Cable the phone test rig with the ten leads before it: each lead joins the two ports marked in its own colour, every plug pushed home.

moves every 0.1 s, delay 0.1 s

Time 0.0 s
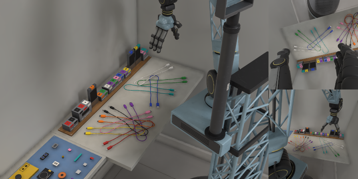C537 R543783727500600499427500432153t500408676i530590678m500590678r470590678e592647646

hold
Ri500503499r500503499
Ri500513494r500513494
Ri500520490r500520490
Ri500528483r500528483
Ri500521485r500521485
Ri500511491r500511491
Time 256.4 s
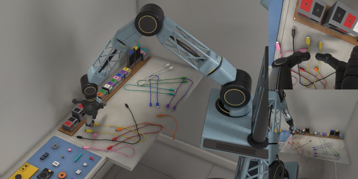C537 R446849636498599516519485597014t500479657i530624658m500516658r470621660e519688622

R520519519500499499500t500503499i500499500m500497499r500503497e499506509
R508517508t500497502i500503497m500507504r500505496
R501510501t500498501i500503497m500504502r500503497
Ri500503497r500504496
R500500500i500503497
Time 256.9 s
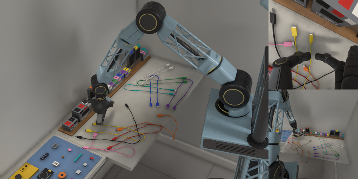C537 R453857643499599516517485597013t500481657i530620661m500516660r470623659e518691624

Ri500503497
Ri500503497
hold
Ri500503497
hold
Ri500505496
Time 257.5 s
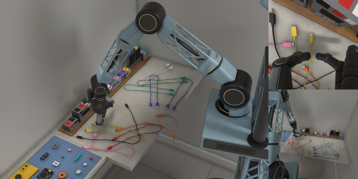C537 R453857643499599516517484597014t500480658i530616665m500517660r470625657e518691624

hold
hold
R498504500i500505496
R495508500i500504496
R492510500
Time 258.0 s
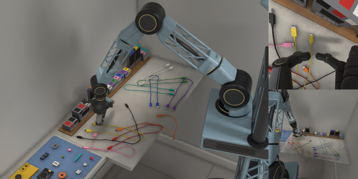C537 R452858643499599516517484597014t500480658i530621660m500517660r470625657e517692624

R492510500i500504496
R493510500i500503497
R495511500
R496509500
R499508500i500503497
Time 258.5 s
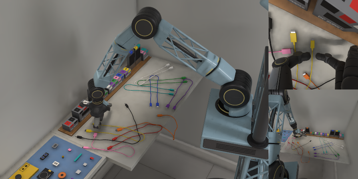C537 R449864643499599516517484597014t500480658i530620662m500517660r470625657e513697624

R500507500
R500507500i500503497
R500505500i500503497
R500504500i500503497
R500504500i500503497
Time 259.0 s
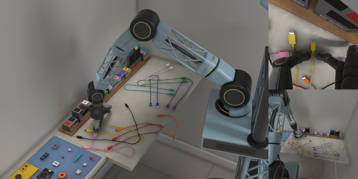C537 R449867643499599516517484597014t500480658i530617664m500517660r470625657e511700624

R500503500
Rt500500501i500505496
Ri500506495
hold
R500502501t500499502i500505496
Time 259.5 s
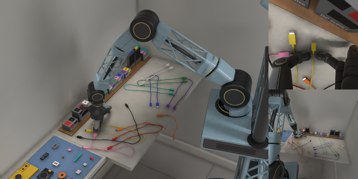C537 R449867643499599516517485597013t500481657i530618663m500517660r470625657e511700624

Ri500505496
Ri500505496
Ri500503497
Rt500498502
hold
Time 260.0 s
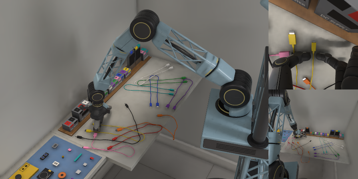C537 R449867643499599516517485597013t500481657i530624658m500517660r470625657e511700624

R501501501t500498503
Rt500500502m500498500
Rt500504501m500495500
Rt500505500
Rm500495500
Rt500504500m500495500
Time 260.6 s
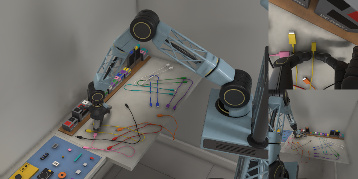C537 R449867643499599516517485597005t500484657i530624657m500513660r470625657e511700624

Rm500495500
Rt500503500m500496500
Rt500504501
R500500500m500497500
R500498500t500499500
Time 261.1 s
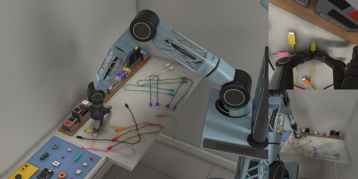C537 R449867643499599516517485597000t500488658i530624657m500509661r470625657e511700624

R500495500t500503497i500498502m500491495r500497502
R501488500t500508494i500493506m500484490r500493506
R502480500t500511493i500493506m500483488r500492506e510486503
R506469499t500507496i500492506m500488493r500492506e517477503
R510459499t500506497i500492506m500491494r500492506e523469501
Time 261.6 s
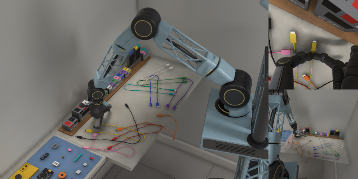C537 R450861643499599516517484597000t500488658i530618662m500507661r470617662e516694624

R514454498i500492506m500490494r500492505e527465498
R517455496i500492505r500492505e528465497
R520457495500501499500t500508495i500492505m500488492r500492505e530466496
R522458494t500509495i500492505m500486491r500493504
R525460493t500510494i500492505m500484489r500493504
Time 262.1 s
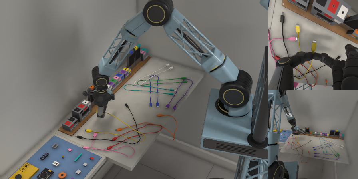C537 R458838641499599516518484597000t500488658i530606671m500507661r470606670e531675622

R527461491499501499500t500511493m500482488r500493504
R529463489499502499500t500512493m500481487r500494503
R531466488r500494503
R533469486500502500500
R535472485500503500500t500512492
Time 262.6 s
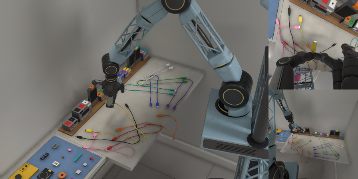C537 R473819636499599516520485597000t500489658i530599675m500507661r470596675e550659616

R537475483499503499500m500480486e537477488
R538478482499503499500e537479489
R539481481499503499500
R540484478499503499500
R540488475499504499500
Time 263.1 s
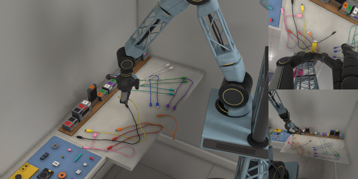C537 R493806626499599515525486596000t500489658i530599675m500507661r470595676e570648608

R538492473499504499500
R535495469499503499500
R531498465500503499500
R527503461500504499500
R522507458499504500500
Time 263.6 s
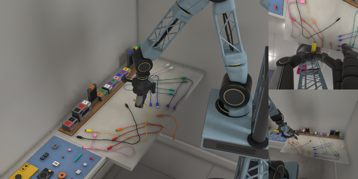C537 R510803613500599515531486594000t500489658i530599675m500507661r470595676e582643600

R516511457499503500500
R510515457499503499500
R504520457499503499500
R499523458498503500500
R495526460498503500500
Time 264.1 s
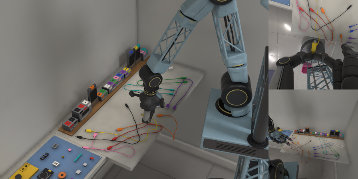C537 R517811588502599514537486592000t500489658i530599675m500507661r470595676e576645593

R491529464499503500500
R486533468499502500500e455519488
R482535472499502501500e454522487
R480537482499502501500e453525486
R476538490499502500500e456526481
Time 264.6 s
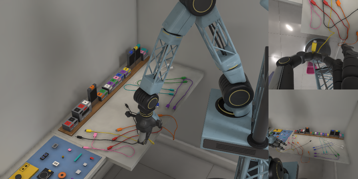C537 R512825572502599514541487590000t500489658i530599675m500507661r470595676e557653587

R472537499499502500500e461527477
R469534506e465527475
R467531511499501501500e467526482
R466530515e467527494
R467530518e468528503
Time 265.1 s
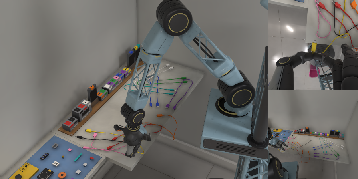C537 R496846572503599512544488589000t500489658i530599675m500507661r470595676e533670577

R468530518e469529507
R472531517e471529507
R477530515e474528505
R485524511e481521502
R492516506e489513499
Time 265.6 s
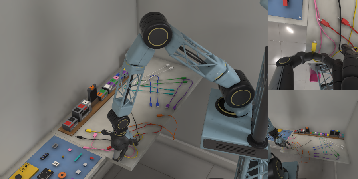C537 R481862581503599512544488589000t500489658i530599675m500507661r470595676e518685580

R497507503e495506498
Rt500509494i500499500m500485490r500499501e499501498
R500499500t500506497m500490494r500498501
Ri500499500r500499501
Ri500498501
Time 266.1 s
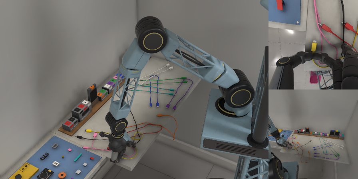C537 R480865582503599512544488589000t500489658i530598675m500507661r470594676e517686580

Ri500497501
hold
hold
R502491502i500499500
R504481504
R507469509r500500499e521475513
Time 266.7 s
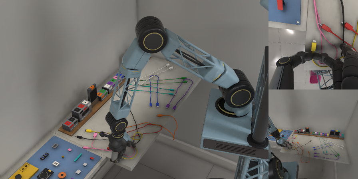C537 R480863582502599512544488589000t500489659i530594676m500507661r470594677e519683581

R510461514e527469519
R513458520t500507496m500489493e532466522
R516459523t500508495m500487492r500501500e534467522
R518462525t500509494m500485490e534470522
R519463526t500510494m500483489e535471522
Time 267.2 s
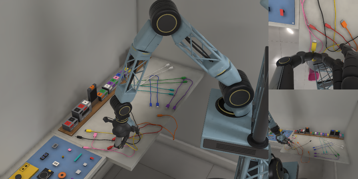C537 R487843591502599512544488589000t500489658i530594676m500507661r470595676e536666591

R520464528t500511493m500482488e537473521
R521465528t500512492m500480486e539475518
R522465527501500500500e541476515
R523465525
R524463522500498499500
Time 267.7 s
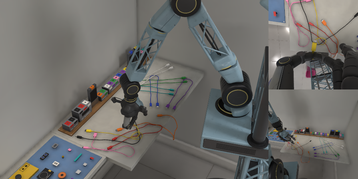C537 R497824605501599512544488589000t500489658i530594676m500507661r470595676e557653600

R524462518500495497500
R523460510500490496500
R522459501500485495500
R521461489499481493500
R520466478499477492500
